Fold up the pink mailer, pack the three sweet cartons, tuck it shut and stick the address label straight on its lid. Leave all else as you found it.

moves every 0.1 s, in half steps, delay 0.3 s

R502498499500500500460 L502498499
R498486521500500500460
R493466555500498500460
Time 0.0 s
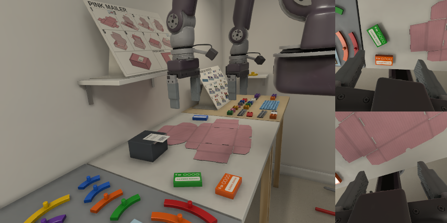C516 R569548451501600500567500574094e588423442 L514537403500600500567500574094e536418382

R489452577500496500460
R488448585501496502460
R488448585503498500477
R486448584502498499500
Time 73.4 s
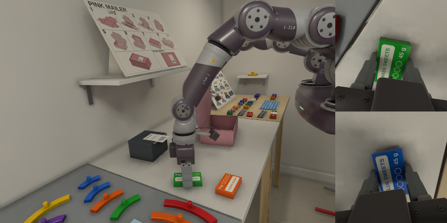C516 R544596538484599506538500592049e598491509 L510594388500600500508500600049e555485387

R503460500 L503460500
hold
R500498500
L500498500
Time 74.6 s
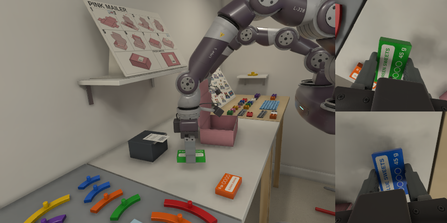C516 R543587538484598507538500592049e600485508 L517576398499600500515500599049e567468393

L565486586502510499500
L565486586502510499500
L563486588502512499500
L560486590502512499500
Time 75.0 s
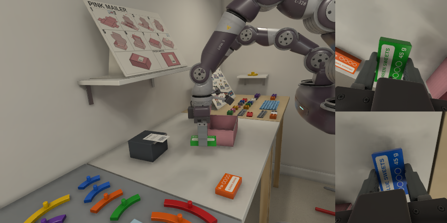C516 R543587538484598507538500592049e600485508 L529573414499600499522501598049e573464401

L554488592502510499500
L543494597502510499500
L533500600502510499500
L524512601502512499500
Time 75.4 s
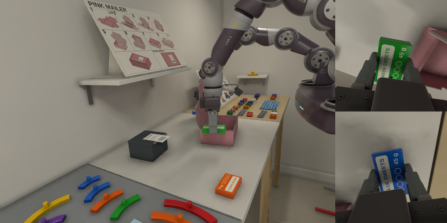C516 R543587538484598507538500592049e600485508 L542570433499600499530501596049e581461410

L520528592502510499500
L512558561502506499500
R505492496 L505584528
R526466488 L504582509
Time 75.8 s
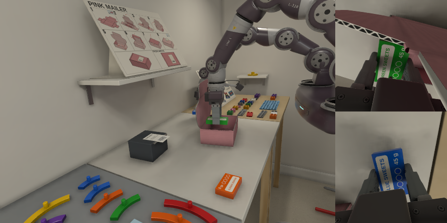C516 R543587538484598507538500592049e600485508 L549571454500600499537501593049e584464422

R552442483 L503562500
R577450474 L503540498
R597472467 L503528498
R605484464 L502516499
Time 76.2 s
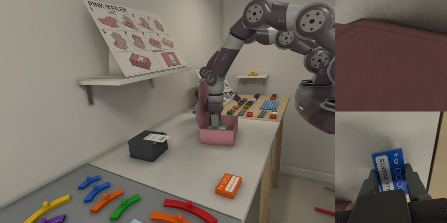C516 R545585538484598506538500592049e602482507 L551586463501600499539501592049e581475431

R598486459 L500506497501500502514
R572484439
R541478416499502498500 L500490497
R506476402 L499452498
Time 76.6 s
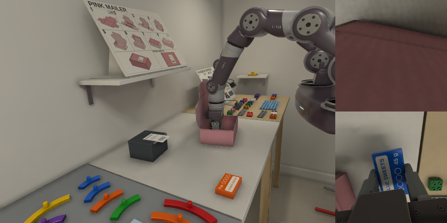C516 R564577532483598507538500592049e614467503 L551593463501600499540500592049e579480433

R481474398 L500412497
R472474397 L501398484
R471474398499500498500 L503406466499496498517
R466478399 L505436435499476496500
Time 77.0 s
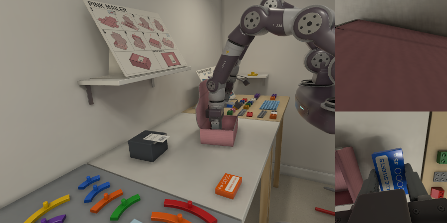C516 R573573516483598507539500592049e620458493 L551589463500600500539500592063e580477432

R461490402 L505472405503456493500
R451520419 L505492390501446492500
R449552440 L502500390501444492500
R464582467 L495508390501442492500
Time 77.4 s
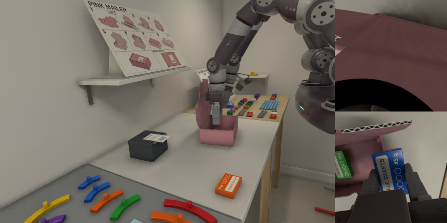C516 R565568492484598508539499592049e618456479 L551570453501600501528499596080e585462419

R485594486498500501500 L488512391500442493500
R496582495 L483514391499442491500
R500562497 L482516392500444493500
R502544499 L482516392500444493500
